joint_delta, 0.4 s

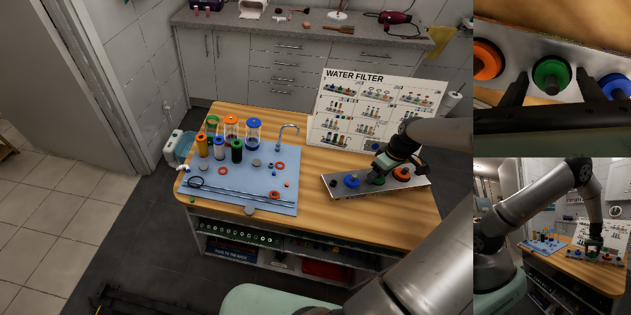R joints 43 51 33 89 -33 50 -39, 578 -214 42, 0 0 -100, -64 76 0, 69. Torso joints 506. Base. Camera 8 167 713, 63 14 -77, 22 -98 0

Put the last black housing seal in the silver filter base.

R502430530510542566536500 B500500500
